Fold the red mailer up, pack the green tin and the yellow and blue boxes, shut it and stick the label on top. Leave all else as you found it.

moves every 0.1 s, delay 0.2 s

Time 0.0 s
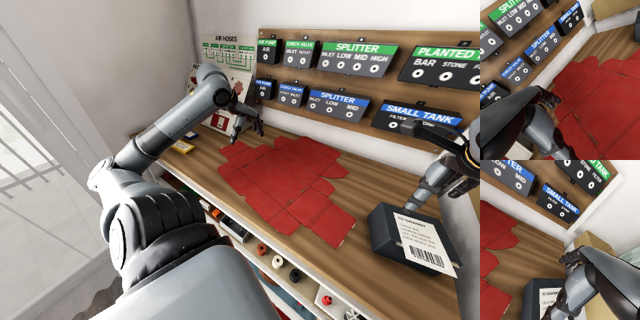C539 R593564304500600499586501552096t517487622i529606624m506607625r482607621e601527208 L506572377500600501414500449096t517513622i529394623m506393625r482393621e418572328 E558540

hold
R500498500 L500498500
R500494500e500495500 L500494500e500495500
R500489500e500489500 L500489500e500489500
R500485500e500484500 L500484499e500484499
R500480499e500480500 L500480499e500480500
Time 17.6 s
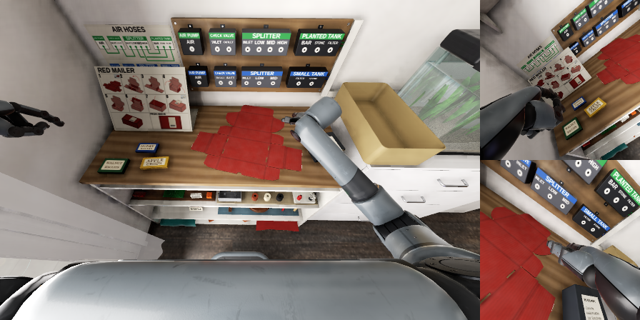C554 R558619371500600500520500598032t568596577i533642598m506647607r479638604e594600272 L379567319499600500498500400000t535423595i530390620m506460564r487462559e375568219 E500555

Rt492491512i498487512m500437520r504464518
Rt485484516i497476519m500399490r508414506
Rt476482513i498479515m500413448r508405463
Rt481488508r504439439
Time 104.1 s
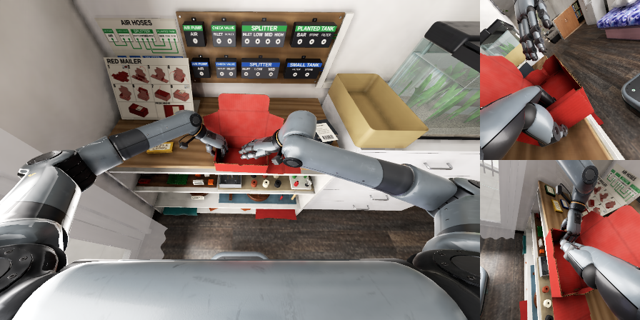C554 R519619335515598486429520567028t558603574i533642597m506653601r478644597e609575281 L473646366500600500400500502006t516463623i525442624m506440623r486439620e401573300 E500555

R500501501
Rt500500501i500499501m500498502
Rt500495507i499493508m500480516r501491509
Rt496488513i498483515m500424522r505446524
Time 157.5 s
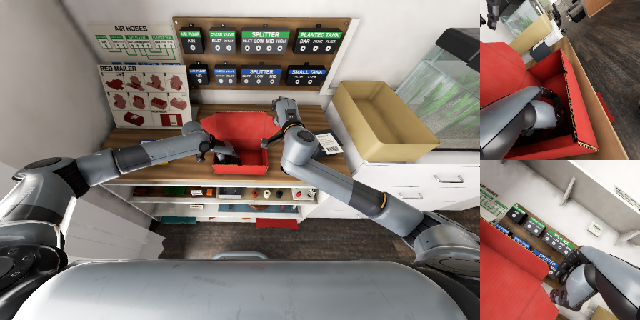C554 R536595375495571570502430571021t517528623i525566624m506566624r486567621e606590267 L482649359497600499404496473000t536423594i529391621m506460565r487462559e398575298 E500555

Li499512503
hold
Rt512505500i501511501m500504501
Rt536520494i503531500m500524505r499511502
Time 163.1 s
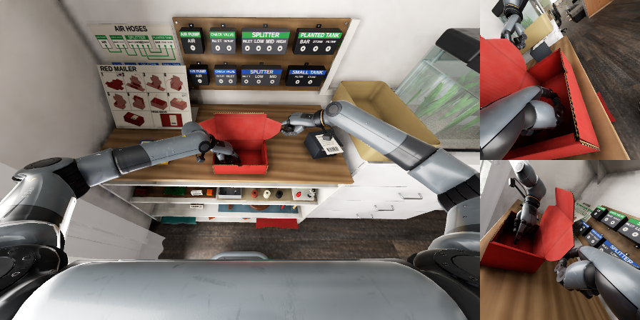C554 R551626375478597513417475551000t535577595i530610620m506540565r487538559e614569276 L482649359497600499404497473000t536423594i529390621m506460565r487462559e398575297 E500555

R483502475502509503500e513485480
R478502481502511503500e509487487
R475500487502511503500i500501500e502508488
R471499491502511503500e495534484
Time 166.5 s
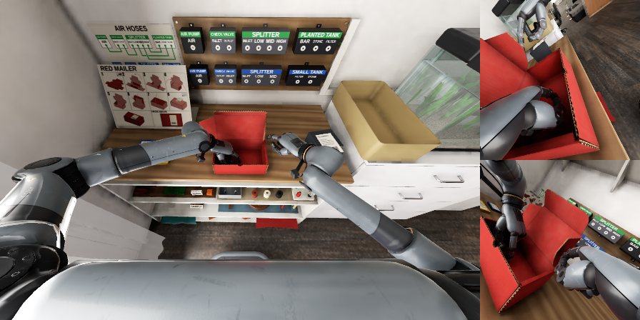C554 R538626356482592536458460581000t535577595i530611620m506540565r487538559e607596247 L482649359497600499404496472000t536423594i530390621m506460565r487462559e398575297 E500555

hold
hold
R500497485493502497500 L496492497498499504500
R499493470487504495500 L495471496499498502500
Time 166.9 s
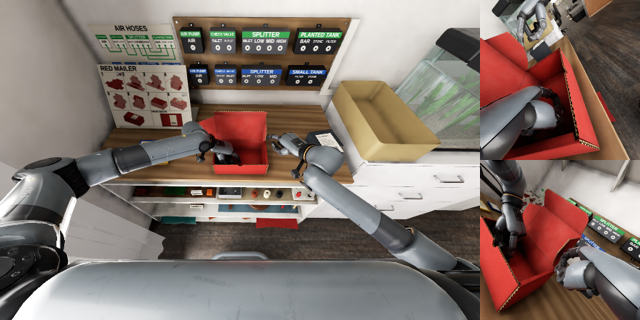C554 R538626355482592534458461582000t535577595i530610620m506540565r487538559e607596246 L482649359496600498404496472000t536423594i529391621m506460565r487462559e398575297 E500555

R492492472486504494500 L496454499502498499500i500503501
R484492480486503494500 L496451498502498497500i501494498
R473493490485504494500 L493461499501498497500i501492497
R464495498484504493500 L487473501501498497500i501493498e486483491
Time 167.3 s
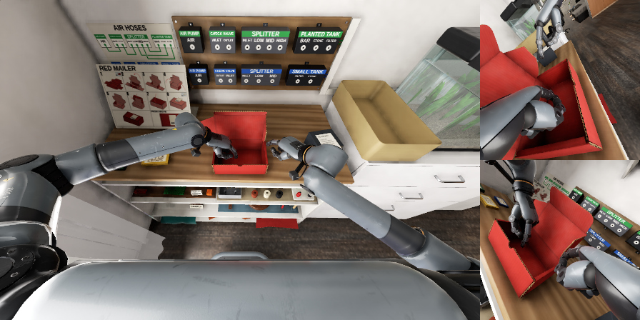C554 R534623345491598518460480590000t535577595i530610620m506540565r487538559e609593249 L480632358499600500405499469000t536423594i529397623m506460565r487462559e391568295 E500555

R459496502484504492500 L475485502501498496500e483483486
R460497504485504493500 L464492503501498496500e481486480
R467503508487504494500 L455497502501497495500
R475510513490503495500 L451499502501497495500
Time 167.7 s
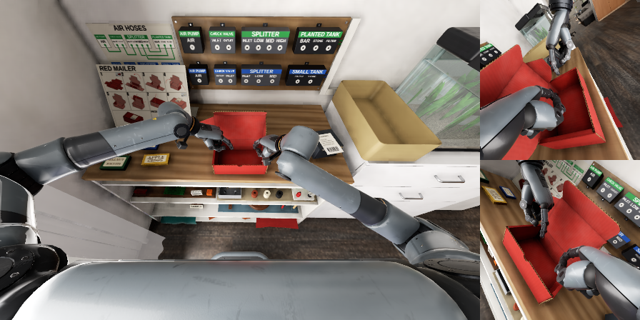C554 R518622344501600494466506594000t535577595i530610620m506540565r487538559e596597272 L470624358504600502406505466000t536423594i530390621m506460565r487462559e384562287 E500555

R483520517492502497500 L449501503501498495500
R489528518494502498500 L451501505502498495500
R494537513497501499500 L454501506502497496500
R497540507499501500500 L459500508501497496500
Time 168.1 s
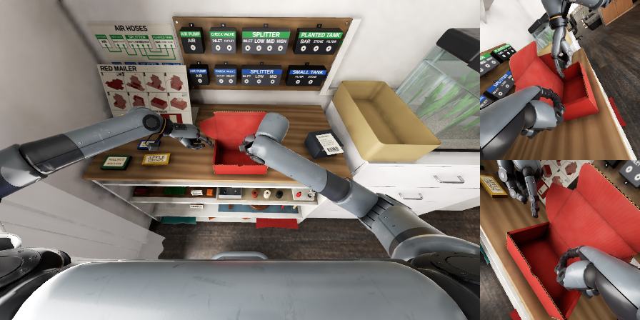C554 R510630350506598480470521593000t535577595i530610620m506540565r487538559e585598284 L449624360512599505408513463000t536423594i530390621m506460565r487462559e377558277 E500555

R500533502 L472500514501498497500
R501523501 L485501522501497498500
R502519500 L494502534500496498500e512511522
R501518499 L500501543501496498500e517513529
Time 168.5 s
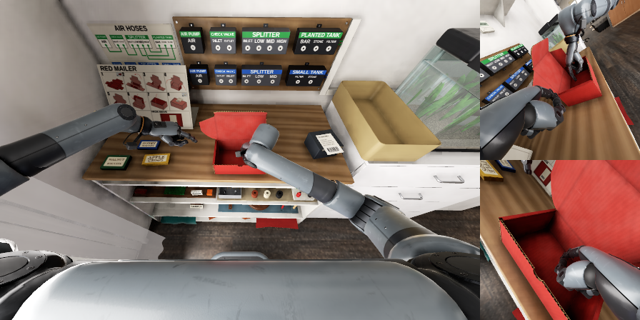C554 R509644352507598479471522593000t535577595i530610620m506540565r487538559e583601282 L436625367517598508411519459000t536423594i530390621m506460565r487462559e377559275 E500555

R501516498e502502497 L507500536501497498500
R502517496 L513501523501497498500
R502517496 L525502511502496499500
R502516497i500499501 L533503504502496499500
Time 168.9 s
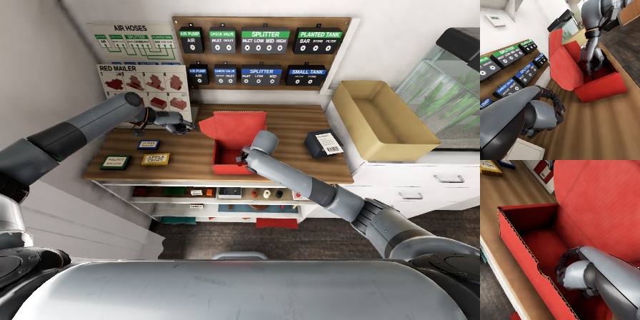C554 R509648353505598483471518594000t535577595i530610620m506540565r487538559e584602281 L438624382520597509413522455000t536423594i530390621m506460565r487462559e383564287 E500555

L523502502
L508503503500499499500
hold
L500502502
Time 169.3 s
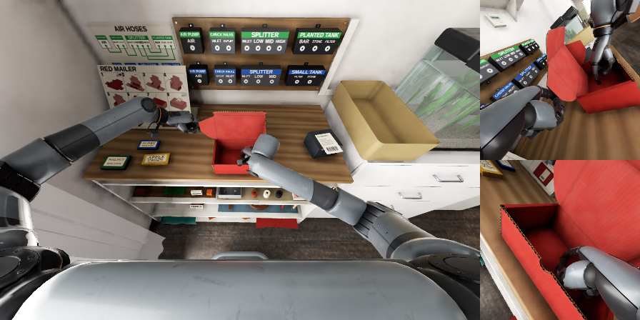C554 R509648353503599485471515594000t535577595i530611620m506540565r487538559e584602280 L447624382521597512415524452000t536423594i530390621m506460565r487462559e384565288 E500555

Ri500498501
Ri500498501 L499502501
R503514497 L495502495
R504514496i500497501 L492501487
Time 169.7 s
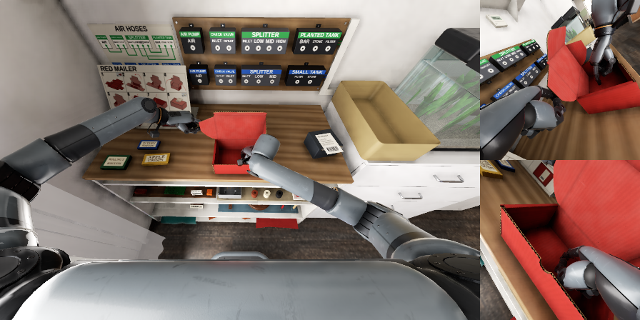C554 R509648353503599485471515594000t535577595i530611620m506540565r487538559e584602280 L448624382521597512416524452000t536423594i530390621m506460565r487462559e384565287 E500555

R504514497 L493501480500499499500
L498503477501498498500
Ri499494502 L504504476501497497500e487489479
Ri499493503 L510504477501496497500e489487482
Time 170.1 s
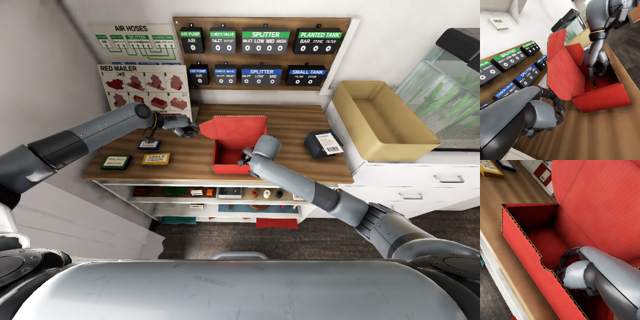C554 R510648352503599485470515594000t535577595i530613619m506540565r487538559e585602279 L446624373522597513417526451000t536423594i530390621m506460565r487462559e379562280 E500555

R503514498 L514504481501494498500
Ri499492503 L516503485501491498500
L518502488502491498500i500499499
L521501491502492498500e499514490
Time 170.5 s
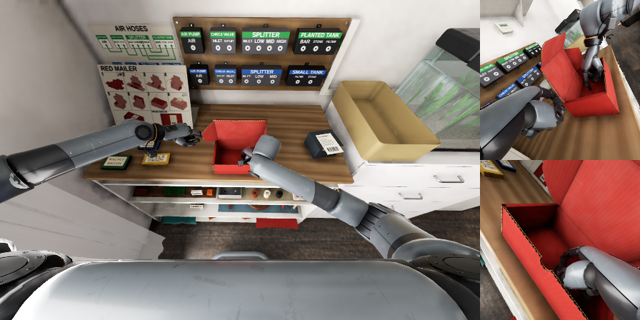C554 R510648352503599485470515594000t535577595i530613620m506540565r487538559e585602279 L450625364524595518423530443000t536423594i529391621m506460565r487462559e375557274 E500555

Ri499491503 L523500494501492498500e502535485
Ri499490504 L522500497502491498500i500497499
L524500502503489498500
Ri499489504 L526500507503487497500
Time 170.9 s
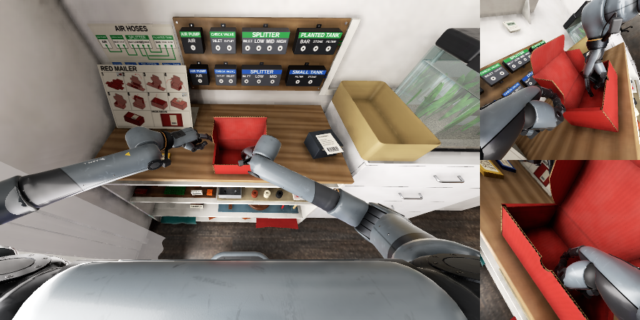C554 R510648352503599485470515594000t535577595i530612620m506540565r487538559e585602279 L459625360524594523432533434000t536423594i529392621m506460565r487462559e376568267 E500555

L526501513503486498500i500496499
L523503518503486499500
L520505521502487499500i500496498
L516507521502489499500
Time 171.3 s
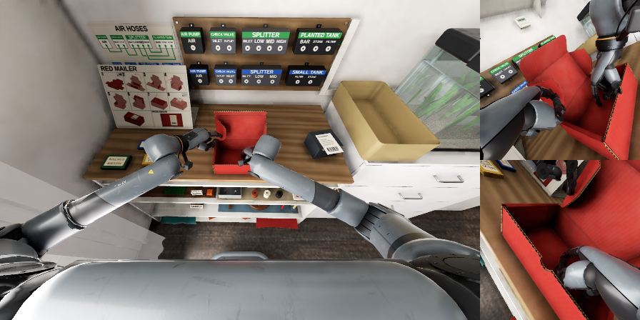C554 R510648352503599486470515594000t535577595i530612620m506540565r487538559e585602279 L470625364522592532448538424000t536423594i529391621m506460565r487462559e387592264 E500555

Ri499488504 L510507515i500496498
L503505508500498500500i500497499
L500503504500499500500
R503514497i499487504
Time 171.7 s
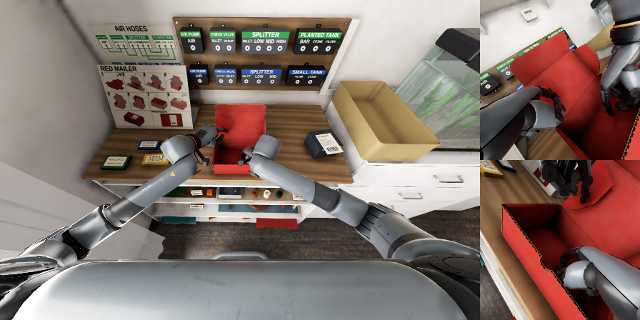C554 R510648352503599486470515594000t535577595i530612620m506540565r487538559e585602279 L474626369520591535456541420000t536423594i530389620m506460565r487462559e396600266 E500555

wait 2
Ri499486504
Ri499485504
Li500498500
Ri498485504
Ri498484504
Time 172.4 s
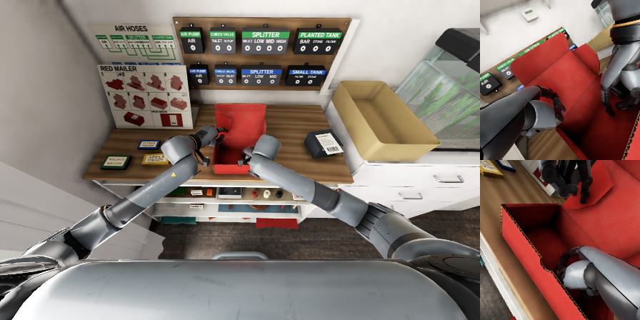C554 R510648352503599486470515594000t535577595i530612620m506540565r487538559e585602279 L474626369520591536456541420000t536423594i530389620m506460565r487462559e396601265 E500555

L500501502i500497499
Ri498484505 L497500495i500498499
L492497486i500499499
Ri498484505 L488498481i500499499
L485500482i500498499
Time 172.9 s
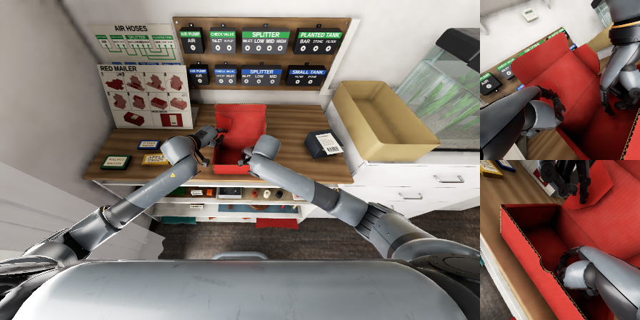C554 R510648352503599486470515594000t535577595i530611620m506540565r487538559e585602278 L473626366520591536456541420000t536423594i530389621m506460565r487462559e394600261 E500555

Ri498483505 L483502485i500499499
L481503489
L479505493i500501500
Ri498482505 L478505497i500502501
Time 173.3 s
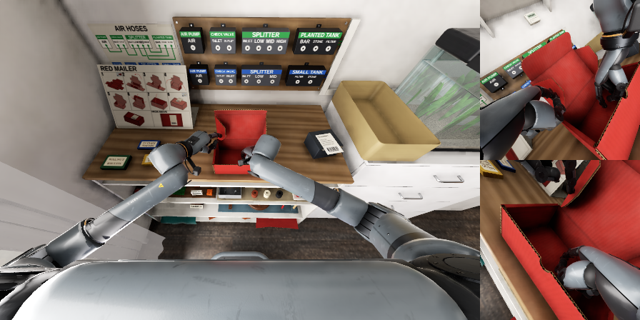C554 R510648352503599486470515594000t535577595i530611620m506540565r487538559e585602279 L466625359520591536456541420000t536423594i530388620m506460565r487462559e388597253 E500555

L486504499
L495502501
hold
hold
